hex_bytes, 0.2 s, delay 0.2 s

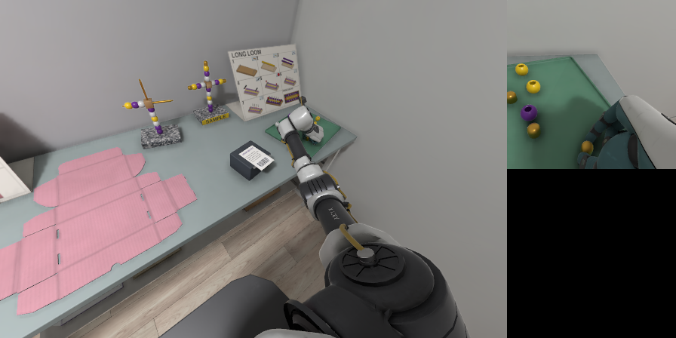R 314 514 680, -1 89 45, 100 0 1, 5, tips 15 32 124, 16 59 124, 6 43 70, -9 40 62, -21 40 56. Base. Head -35 41. Camera 534, 6 75 66, 100 -9 0

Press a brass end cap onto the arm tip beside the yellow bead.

8A484E63476374572CFFF7F97B68167F18388158008007F38008008007FD80B7F4800800800800800
